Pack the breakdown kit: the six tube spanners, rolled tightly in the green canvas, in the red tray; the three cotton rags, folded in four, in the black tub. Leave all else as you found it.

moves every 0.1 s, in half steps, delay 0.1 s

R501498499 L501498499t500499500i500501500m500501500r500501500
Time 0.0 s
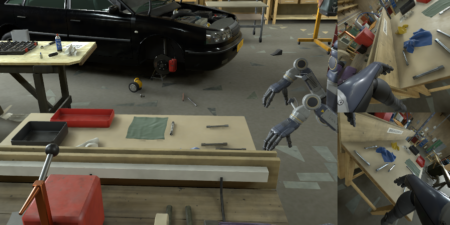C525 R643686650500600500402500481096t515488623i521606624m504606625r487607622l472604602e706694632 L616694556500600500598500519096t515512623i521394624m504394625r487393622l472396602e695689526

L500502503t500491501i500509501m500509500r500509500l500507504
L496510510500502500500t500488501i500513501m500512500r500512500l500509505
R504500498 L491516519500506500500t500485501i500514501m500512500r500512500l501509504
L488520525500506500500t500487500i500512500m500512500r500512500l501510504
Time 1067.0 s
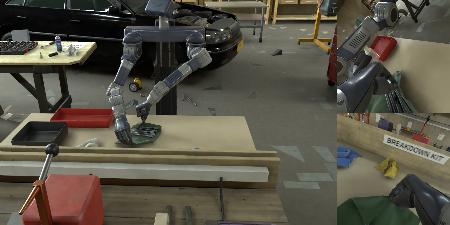C525 R448729632536591481494482402000t514541625i519553626m504551625r487547622l472549610e414701744 L462723683494599487592501461000t510457625i517450625m506455563r490457556l478458551e548638710

hold
hold
L501496501
L500492500
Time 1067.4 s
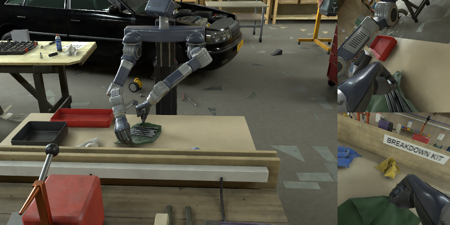C525 R448729632536591481494482402000t514541625i519553626m504551625r487547622l472549610e414701744 L462723683494599487592501461000t510457625i517450625m506455563r490457556l478458551e548638710

L500490497499498501500
L499488499497496503500
L499488499
L500488497496498502500
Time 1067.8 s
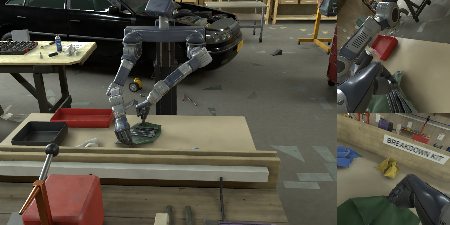C525 R448729632536591481494482402000t514541625i519553626m504551625r487547622l472549610e414701744 L461721682493599486593501462000t510457625i517450625m506455563r490457556l478458551e548637710

L498488496496496502500
L498488496
L500488497499496501500
L500490497496496502500
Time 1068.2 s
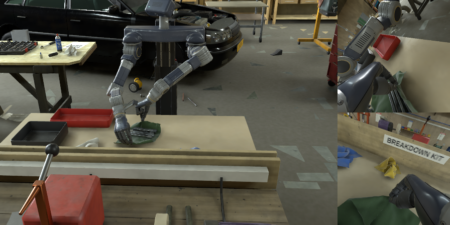C525 R448729632536591481494482402000t514541625i519553626m504551625r487547622l472549610e414701744 L461719681493598484593501464000t510457625i517450625m506455563r490457556l478458551e549635710

L500490497
L500490497497498500500
L500490500499498501500
L501494501499498501500
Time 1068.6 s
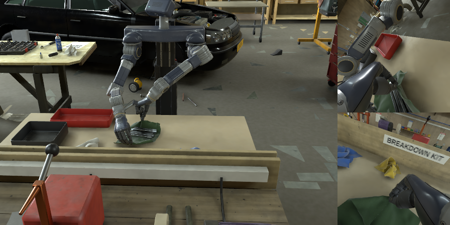C525 R448729632536591481494482402000t514541625i519553626m504551625r487547622l472549610e414701744 L460718679493598482594501466000t510457625i517450625m506455563r490457556l478458551e549634711

L501496501
hold
hold
hold
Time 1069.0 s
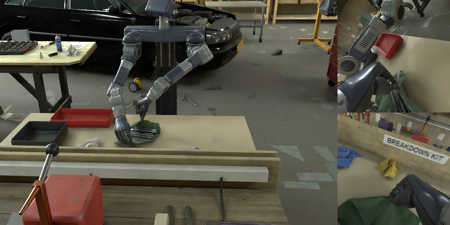C525 R448729632536591481494482402000t514541625i519553626m504551625r487547622l472549610e414701744 L460717679492598481594501467000t510457625i517450625m506455563r490457556l478458551e549633711

hold
R502492504501498499500 L501498501499500501500
R503488506501494496500 L501498501499498504500
R506484505503494494500 L502498504499498507500
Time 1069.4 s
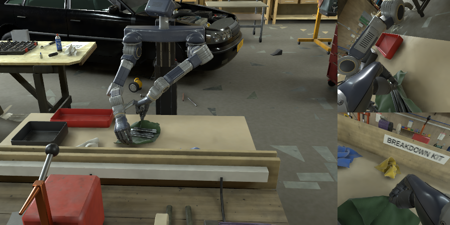C525 R448728632537591482495482402000t514541625i519553626m504551625r487547622l472549610e414700743 L460717679491598481594502467000t510457625i517450625m506455563r490457556l478458551e550634711

R507480507504494493500 L502496504499498507500
R507478507504492493500 L502496504499498507500
R506480508503492494500 L501498501497496506500
R506480508503492494500 L501498501497496506500
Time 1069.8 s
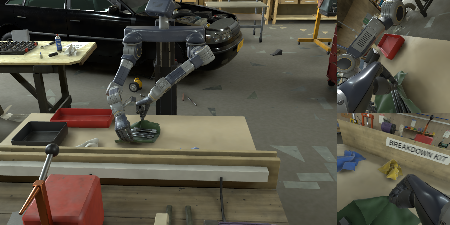C525 R449724634543589486500485401000t514541625i519553626m504551625r487547622l472549610e413699742 L460717679487597480595506469000t510457625i517450625m506455563r490457556l478458551e553635711

R507480510503492494500 L503498503499498507500
R506480511504492493500 L503498503499498507500
R506480511503492494500 L501498501500498506500
R508482512503494494500 L500496503500498506500
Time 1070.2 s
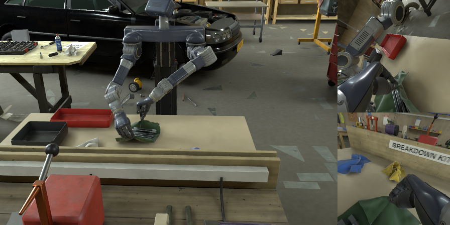C525 R451720635548588491505487401000t514541625i519553626m504551625r487547622l472549610e413697741 L460717679483596479595510471000t509457625i517450625m506455563r490457556l478458551e556637711

R508484515503494494500 L501496501499496507500
R506484514503494494500 L503498503499496507500
R506484514503494494500 L503498503499498507500
R508484515503494494500 L502498504499498507500
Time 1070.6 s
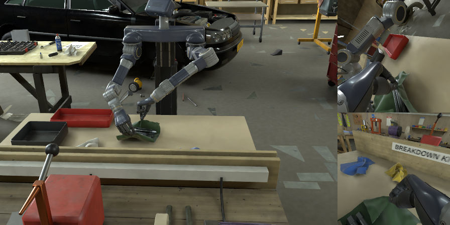C525 R452717638551586495509489401000t514541625i519554626m504551625r487547622l472549610e412697741 L460717679479595478595515473000t509457625i517450625m506455563r490457556l478458551e559639711

R508484515503494494500 L501498501500498506500
R508484515501494496500 L501496501499498507500
R506486517501494496500 L501496501499500507500
R506486517503496497500 L503498503499500507500
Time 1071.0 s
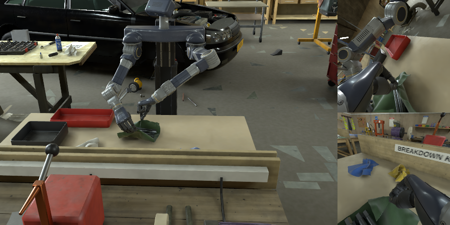C525 R454714641555584499513490401000t514541625i519554626m504551625r487547622l472549610e411697742 L460717679474594477595519474000t509457625i517450625m506455563r490457556l478458551e561641711

R506486517503496497500 L503498503499500507500
R506486517501496496500 L503496503499500507500
R505488515501496496500 L501498501499498507500
R503490511 L501498501500498506500
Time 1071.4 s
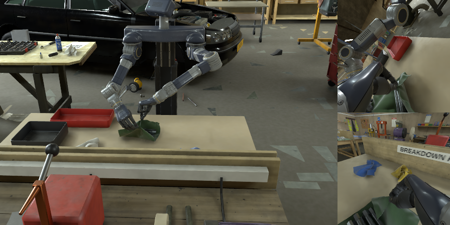C525 R455711644557582502515491402000t514541625i519554626m504551625r487547622l472549610e411698742 L461717679470592477593524474000t509457625i517450625m506455563r490457556l478458551e564645712

R503492508501498499500
hold
hold
hold
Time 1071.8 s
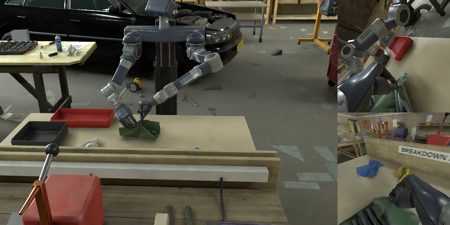C525 R455710646558581503517492402000t514541625i519554626m504551625r487547622l472549610e411698742 L460717679468592477593526474000t509457625i517450625m506455563r490457556l478458551e565646712

hold
L502498504499500501500
hold
hold
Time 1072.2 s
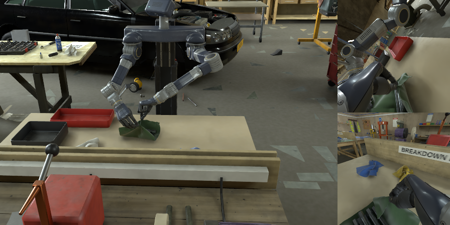C525 R455710645558581503517492402000t514541625i519554626m504551625r487547622l472549610e411698742 L460717679468592476593526474000t509457625i517450625m506455563r490457556l478458551e565646712

hold
R502496504
R503494506 L501496501
R503492508 L500496500
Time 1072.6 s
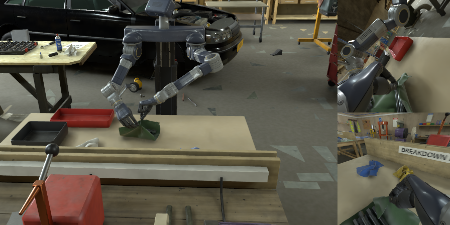C525 R455710646558581503517492402000t514541625i519554626m504551625r487547622l472549610e411698742 L460717679468592476593526474000t509457625i517450625m506455563r490457556l478458551e565646712

R503492508 L500494500
R503490508497500500500
R503490508 L500494500
R503488508 L500494500501502499500
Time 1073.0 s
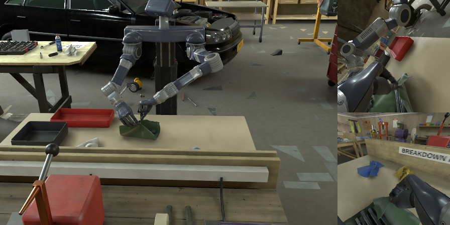C525 R456708647558582502517491402000t514541625i519554626m504551625r487547622l472549610e411698743 L460716678468592476593526474000t509457625i517450625m506455563r490457556l478458551e565646712

R503488506 L501492501
R503488506 L501492501500500500500
R502488507 L501492501
R502488507e491494498 L501492501
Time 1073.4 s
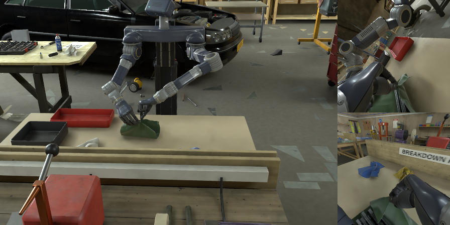C525 R456706648558582502517491402000t514541625i519554626m504551625r487547622l472549610e410698744 L460715678468592477593526474000t509457625i517450625m506455563r490457556l478458551e564645712

R502490507
L500494503
R502494504 L500494503
hold
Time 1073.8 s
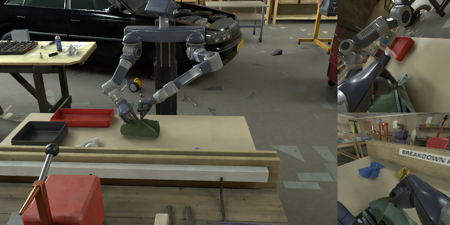C525 R456705649558582502517491402000t514541625i519554626m504551625r487547622l472549610e409698744 L460714678468592477593525474000t509457625i517450625m506455563r490457556l478458551e564644712

hold
hold
hold
hold
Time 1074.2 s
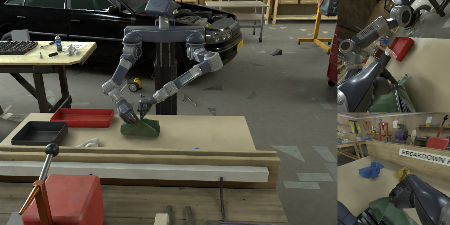C525 R456705649558582502517491402000t514541625i519554626m504551625r487547622l472549610e409698744 L460714678468592477593526474000t509457625i517450625m506455563r490457556l478458551e564644712

hold
hold
hold
hold
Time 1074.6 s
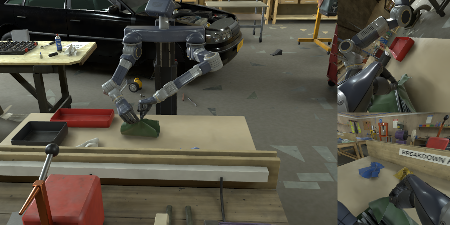C525 R456705649558582502517491402000t514541625i519554626m504551625r487547622l472549610e409698744 L460714678468592477593526474000t509457625i517450625m506455563r490457556l478458551e564644712

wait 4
R503494503 L501494501
R502492504
R502490504 L501492501
R500490503 L500490503
R500490503 L502488504
